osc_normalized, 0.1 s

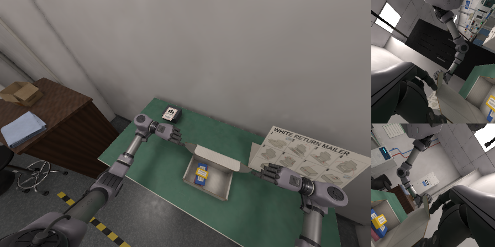R 492 -197 1076, 22 75 -62, -31 66 69, 32, tips 15 13 125, 23 78 126, 5 44 74, -11 40 66, -27 38 59. L 479 184 1074, 26 -74 -62, 27 68 -69, 32, tips 15 -13 124, 23 -77 126, 5 -44 74, -11 -40 66, -27 -37 60. Base. Camera 226 32 1649, 52 25 -81, 44 -90 0

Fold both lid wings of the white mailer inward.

[0.022, 0.006, 0.002, -0.010, -0.005, 0.019, 0.37, 0.000, -0.012, 0.000, 0.002, 0.024, -0.001, 0.000, 0.000, 0.000, 0.000, 0.000, 0.000, -0.002, -0.007, 0.001, 0.024, -0.004, 0.005, 0.009, -0.007, -0.011, 0.35, 0.000, 0.008, 0.000, 0.002, -0.016, 0.003, 0.000, 0.000, 0.000, -0.001, 0.000, 0.006, 0.000, 0.000, 0.000, 0.000, 0.000, 0.000]
